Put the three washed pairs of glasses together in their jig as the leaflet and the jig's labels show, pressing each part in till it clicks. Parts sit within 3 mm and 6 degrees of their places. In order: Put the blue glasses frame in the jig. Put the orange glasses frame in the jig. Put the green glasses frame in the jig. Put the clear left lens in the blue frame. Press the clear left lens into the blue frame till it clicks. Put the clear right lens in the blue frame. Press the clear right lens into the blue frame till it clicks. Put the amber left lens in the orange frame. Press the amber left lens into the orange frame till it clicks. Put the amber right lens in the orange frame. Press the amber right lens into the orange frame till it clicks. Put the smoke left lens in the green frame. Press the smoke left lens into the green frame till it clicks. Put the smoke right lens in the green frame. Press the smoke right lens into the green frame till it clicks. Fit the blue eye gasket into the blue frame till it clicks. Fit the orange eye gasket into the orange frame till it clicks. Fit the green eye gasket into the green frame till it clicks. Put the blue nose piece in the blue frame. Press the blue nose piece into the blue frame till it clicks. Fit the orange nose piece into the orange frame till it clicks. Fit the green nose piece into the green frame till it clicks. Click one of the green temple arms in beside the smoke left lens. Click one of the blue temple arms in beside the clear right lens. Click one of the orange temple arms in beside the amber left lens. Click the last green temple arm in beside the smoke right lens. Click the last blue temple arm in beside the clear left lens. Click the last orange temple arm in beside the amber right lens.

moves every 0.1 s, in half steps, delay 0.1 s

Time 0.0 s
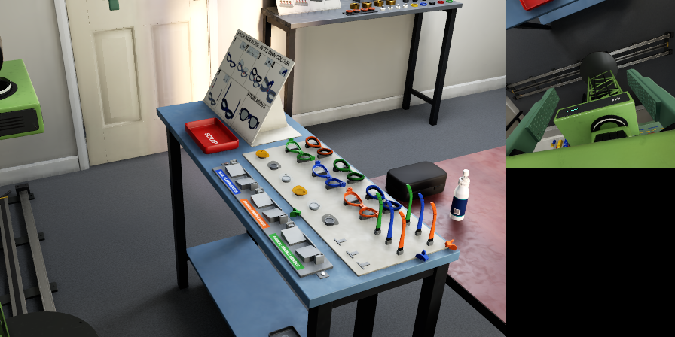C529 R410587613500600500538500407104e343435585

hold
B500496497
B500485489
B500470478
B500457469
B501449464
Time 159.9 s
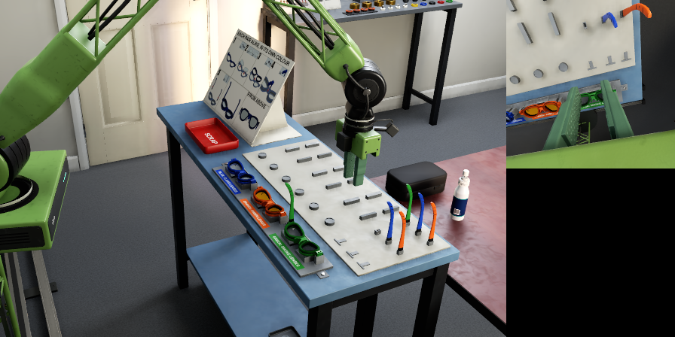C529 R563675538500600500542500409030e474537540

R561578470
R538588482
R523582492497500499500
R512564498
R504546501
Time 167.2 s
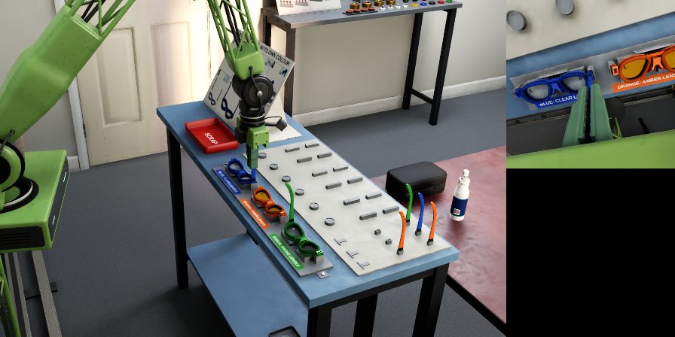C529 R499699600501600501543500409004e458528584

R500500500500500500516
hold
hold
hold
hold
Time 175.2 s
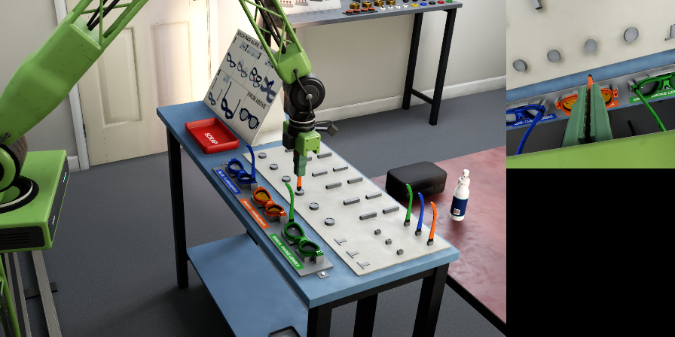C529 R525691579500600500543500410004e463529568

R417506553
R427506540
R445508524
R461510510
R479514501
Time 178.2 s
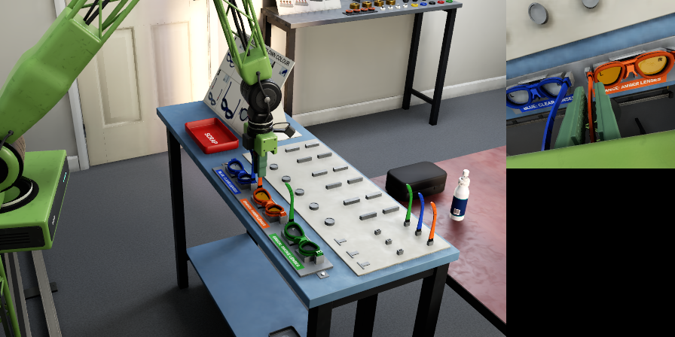C529 R504699590500600500543500410022e461529577

hold
hold
R500486500
R500466500
R501442502
R508426506500500500505
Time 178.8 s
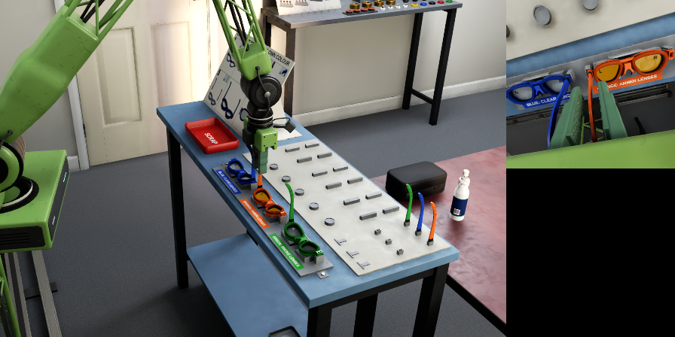C529 R504692591500600500543500410022e456524576

R527422516
R547430526
R576466524
R595502511
R605522491
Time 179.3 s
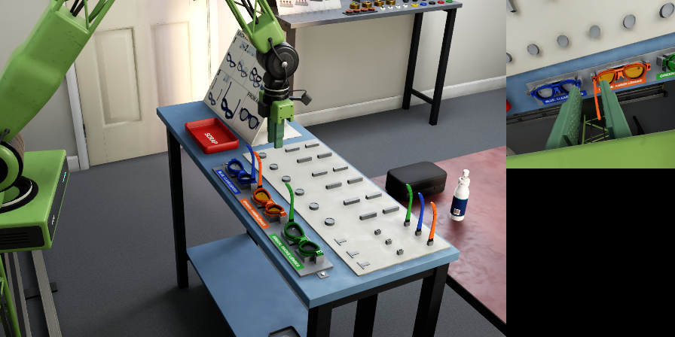C529 R520679595500600500543500410027e454523575

R603522472
R599522461499498498503
R599524457
R598522453499500498496
R597522449
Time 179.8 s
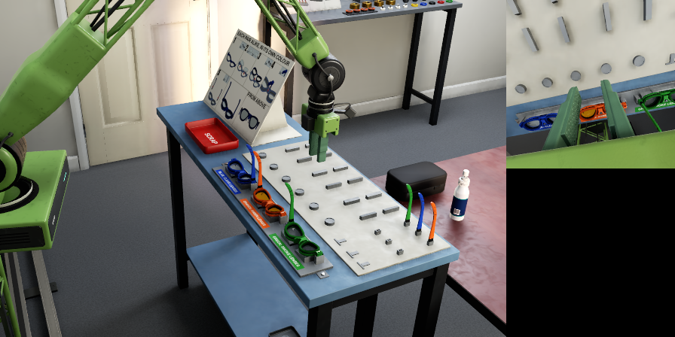C529 R547685585500600500543500410030e471536569

R594524448
R591524445
R589522439
R585522434
R573522423
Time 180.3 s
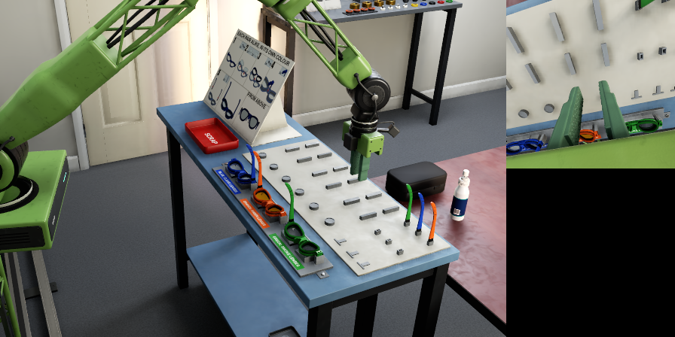C529 R572691569500600500543500410025e485551559

R563522419
R557522427
R551524446
R543522472
R534518494
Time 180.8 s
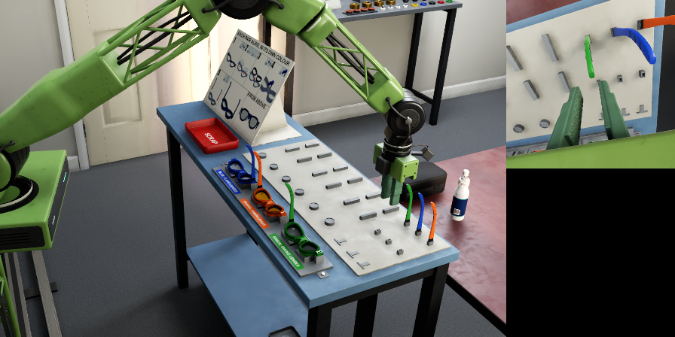C529 R586697553500600500543500410025e495563549

R523512505
R515510507
R510504505
R505504502
R503502501
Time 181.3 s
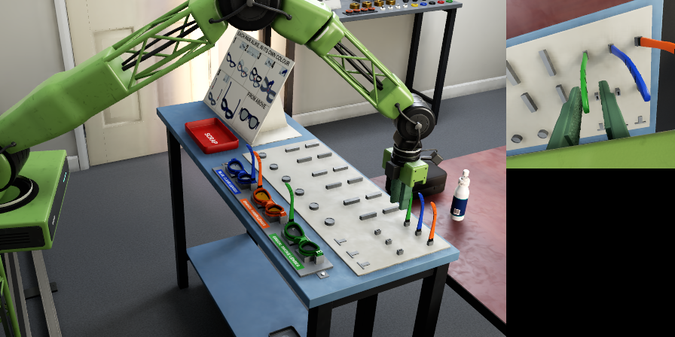C529 R590699554500600500543500410025e497567550

hold
hold
hold
R513510506500502500500
R525518510501504502500
R530520513501504502500
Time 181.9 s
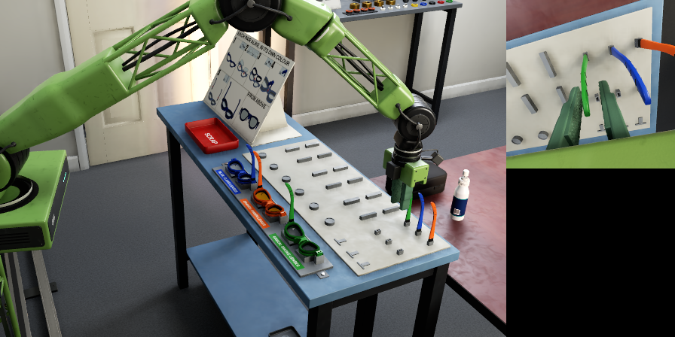C529 R592700555500600500542500409025e499571551

R526514512
R519510510502502499500
R513510506
R505504502
R503500501
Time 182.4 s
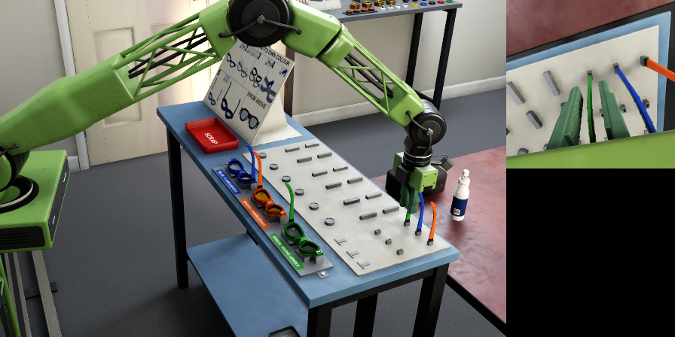C529 R598704557500600501540501408025e502576552

R501500502500500500475
R500500500
hold
hold
hold
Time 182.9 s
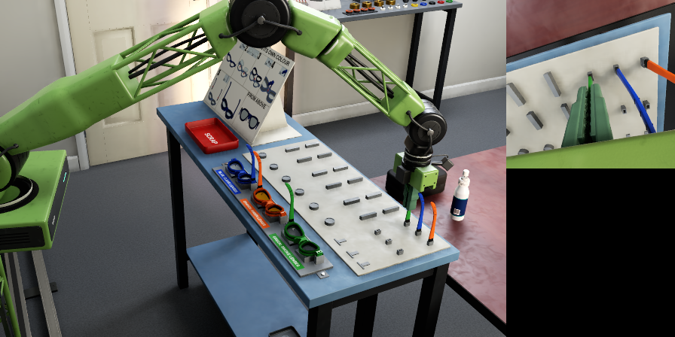C529 R598704558500600501540501408004e502576552

R500500500
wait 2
R500484500
R497468499
R483454489
R466454476
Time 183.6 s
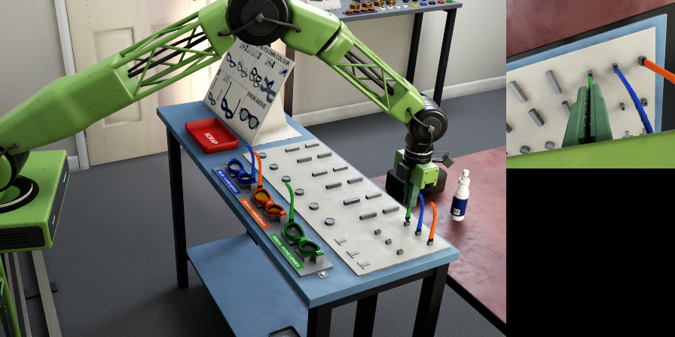C529 R598701558500600501540501408004e501574552

R441460459500498500500
R424472448
R416482443
R416488443
R416494443
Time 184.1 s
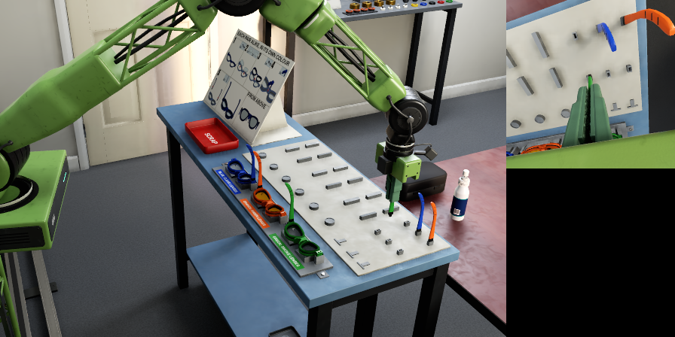C529 R579691545501600501541501409004e488553543

R414496441499498503500
R414498441
R414500443
R415502445
R417504446
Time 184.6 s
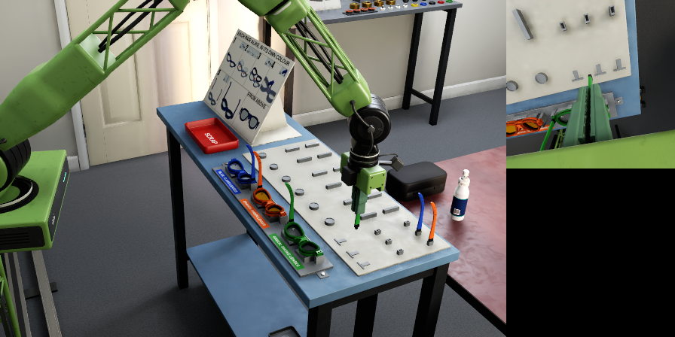C529 R556691529500600500542500409004e477541534

R426504452500498500500
R437506461
R454508472
R470510481
R484512491
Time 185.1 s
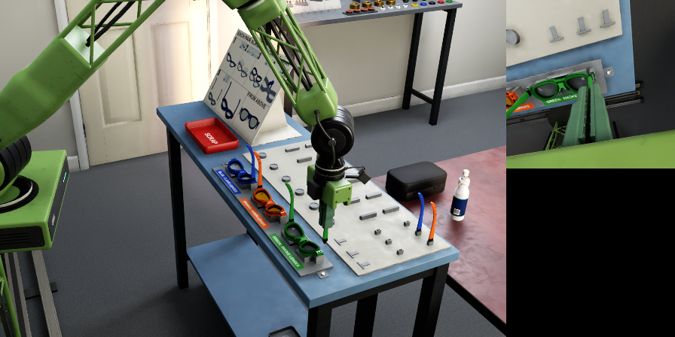C529 R539693519500600501543500410004e472536527

R495514498498500501500
R500512500
R501508502
R500504500
hold
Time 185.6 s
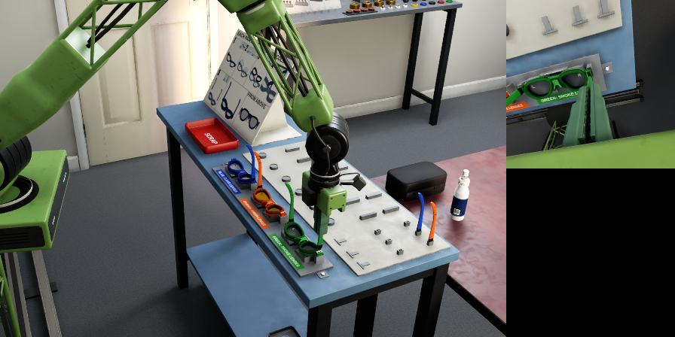C529 R538695518500600500543500410004e473537527

hold
hold
R501502502
R499504504
R498506505
R499510503
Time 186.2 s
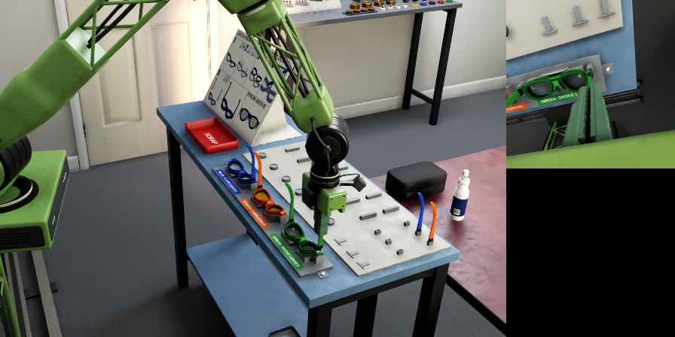C529 R538696519500600500543500410004e473537527

R500512500
R500512500
R500510500
R500508500
hold
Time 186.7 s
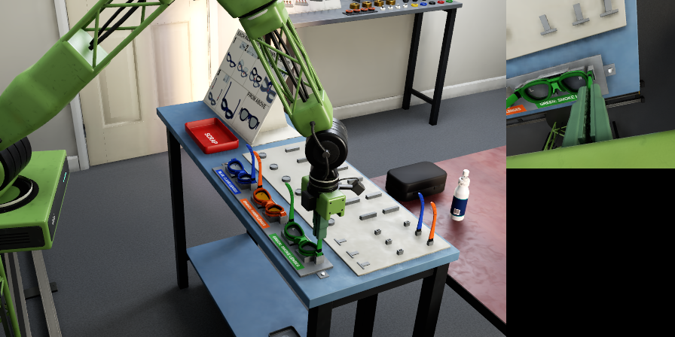C529 R538699519500600500543500410004e475539527

R500504500
hold
hold
R500500500
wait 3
R500500500500500500516
hold
hold
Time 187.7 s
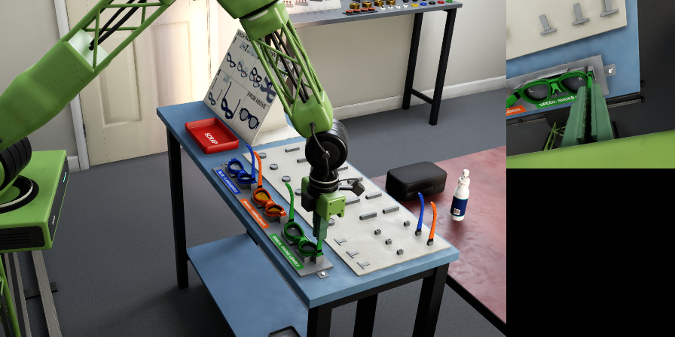C529 R538699519500600500543500410017e475539527

hold
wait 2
R500488500
R500472500
R500452500
R500438500502500499505
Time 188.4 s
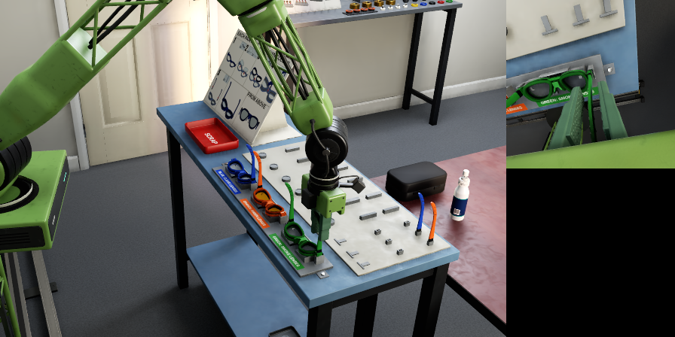C529 R538696519500600500543500410022e473537527

R502422499
R508420499500502500500
R539462503
R572514504
R588546503501504502500
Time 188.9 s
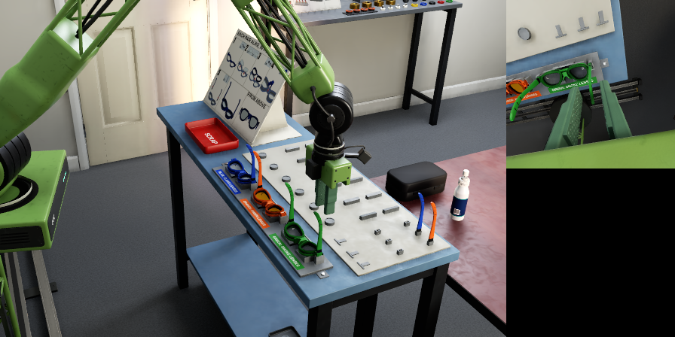C529 R543680519501600500542500409027e468532529

R585546500
R572538500499504498503
R562534501499504498500
R545524501500504500495
R530516500
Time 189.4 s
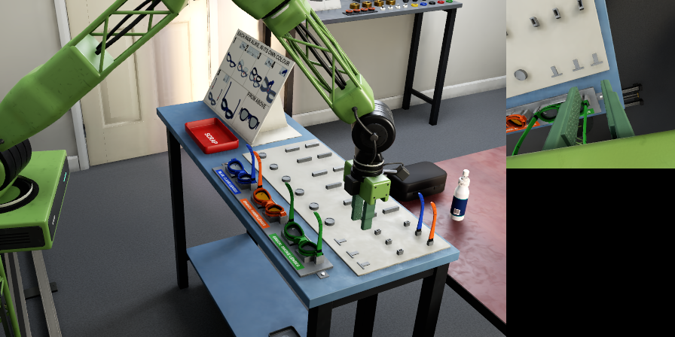C529 R563690520500600500539500408030e482547528

R515510501499502498500
hold
R500500500
hold
hold
hold
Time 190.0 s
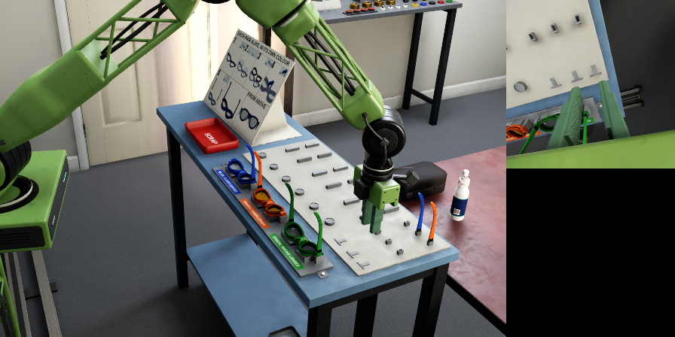C529 R566692520500600500537500407025e483548529

B500500505
B500500518
B500500531
B500500535
B500500524
hold
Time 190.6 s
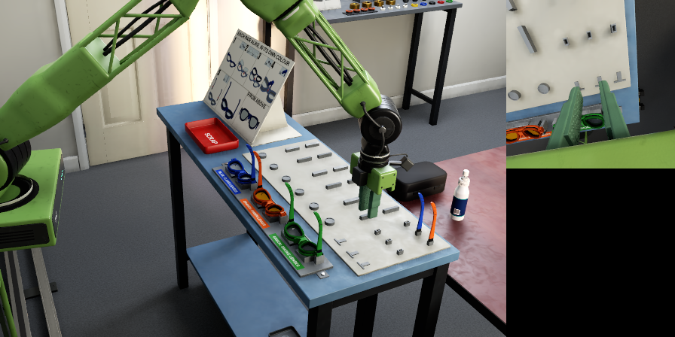C529 R567692540500600500545500411025e484548542

hold
hold
hold
hold
R512502499
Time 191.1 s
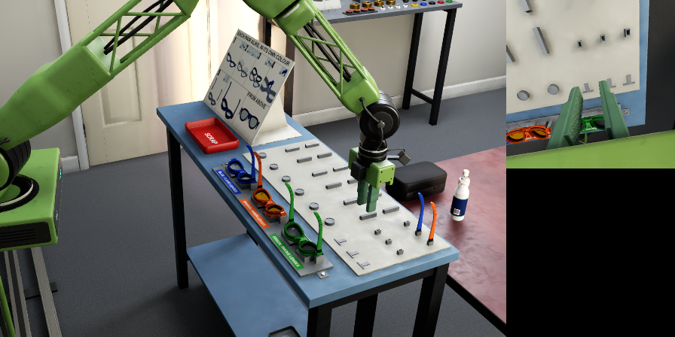C529 R567692541500600500546500411025e484548542

R527504499500502500500
R542508502
R554510503500504500500
R567514504
R572518507500504500500
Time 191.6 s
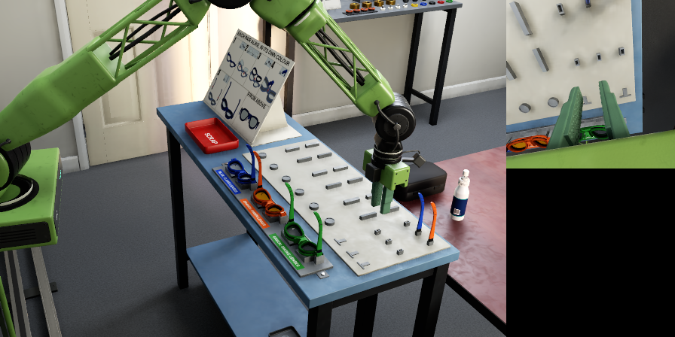C529 R579694541500600500544500410025e490557542

R566518508
R554518509500502500500
R539514509
R529512509500502498500
R518508508500502498500
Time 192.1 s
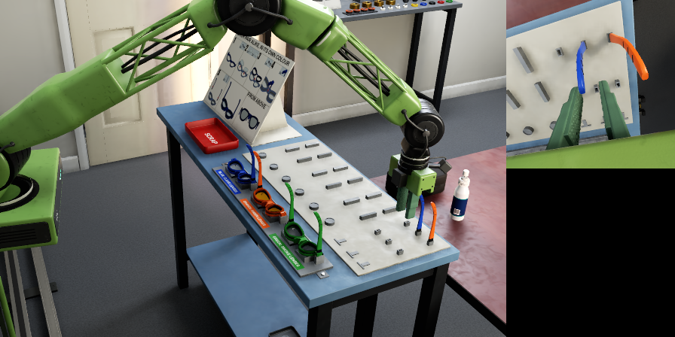C529 R593698543500600500542500409025e498569544

R514508507
R512506505
R507504502
hold
hold
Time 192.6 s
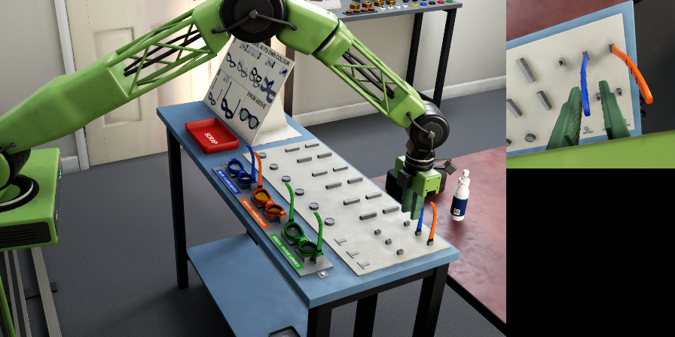C529 R595700544500600500541500409025e500571545

hold
R512506505
R526514512
R530520513502502500500
R528516512
R520510507500500500500
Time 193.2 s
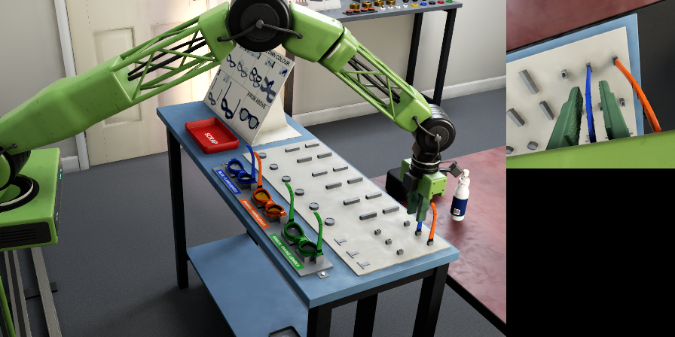C529 R600702547500600501540501409025e502576546

R514510507
hold
hold
R500498500500500500475
R502500500
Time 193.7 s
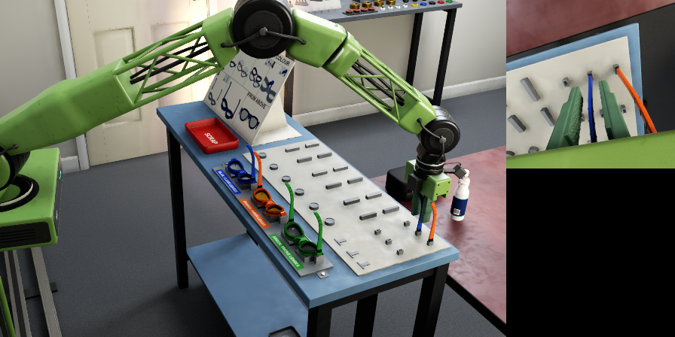C529 R602704548500600500541501409024e504580546

hold
hold
hold
hold
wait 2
R500484500
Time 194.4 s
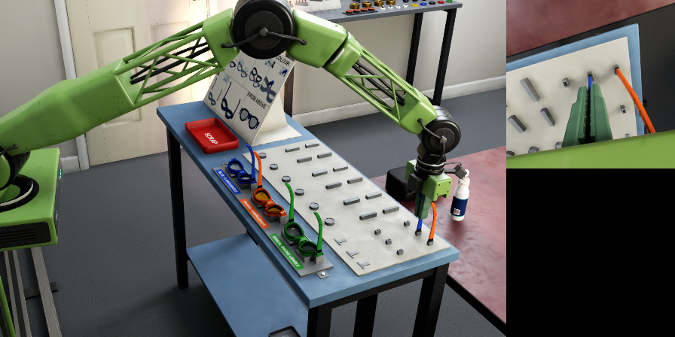C529 R603704548500600500541501409004e504580546

R497468503
R477458516
R457462534
R436468549
R425476560
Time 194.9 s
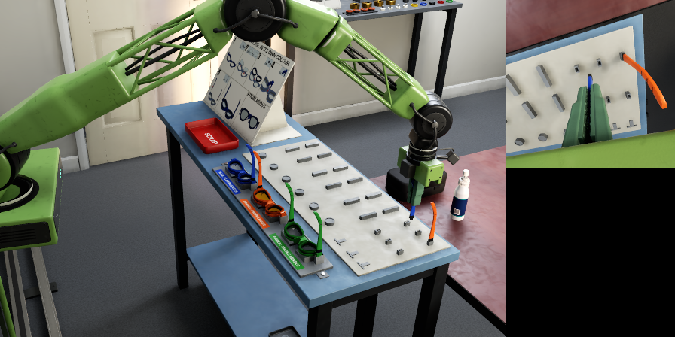C529 R596695552500600500541500409004e500572548

R417484564
R415488565
R415490565
R417492564
R417494564
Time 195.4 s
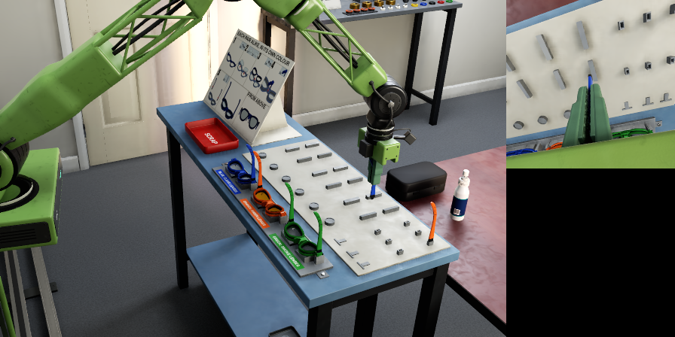C529 R572691572500600500541500409004e485552561

R415496565
R415496565
R417496564
R417498564
R415498565
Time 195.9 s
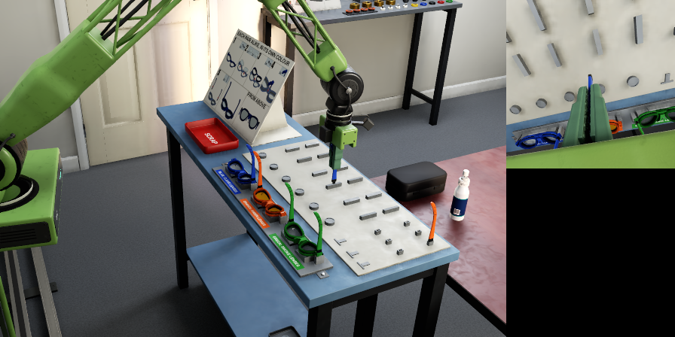C529 R549691589500600500541500409004e474540572

R415498565500498502500
R417498564
R415500563
R415500563500500500500
R415498563
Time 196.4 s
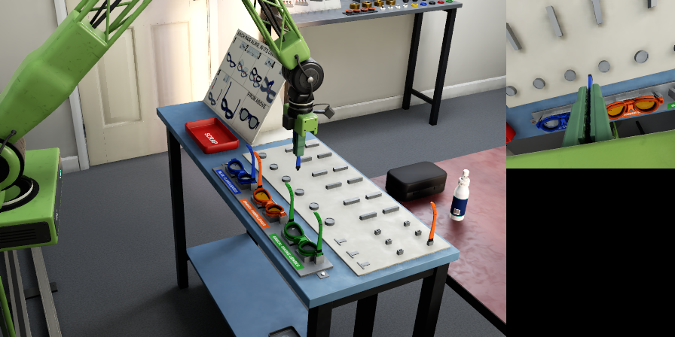C529 R526690606500600500541500409004e463533584

R415500563
R414502561
R412502559
R412502559
R413502555
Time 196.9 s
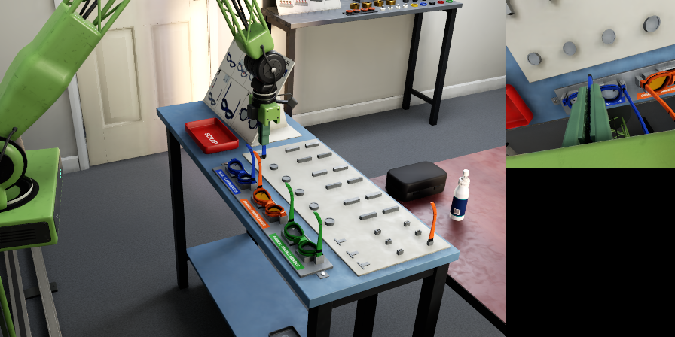C529 R502691623500600500541500409004e451527597

R423506546
R433508536
R448508521
R463508509
R482512502
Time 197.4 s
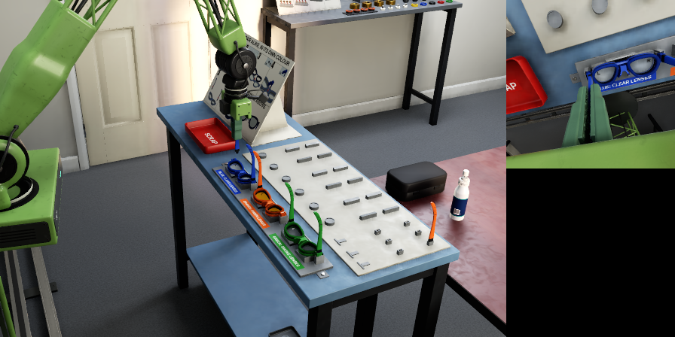C529 R486693631500600500541500409004e443525604

R494514500
R500512500
R502508500
hold
hold
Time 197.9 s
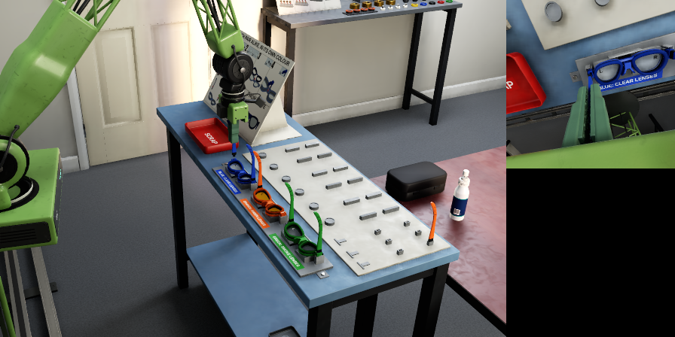C529 R485695631500600500541500409004e445526605

hold
R500500500500498500500
R498504500
R498506500
R500510500
R500510498
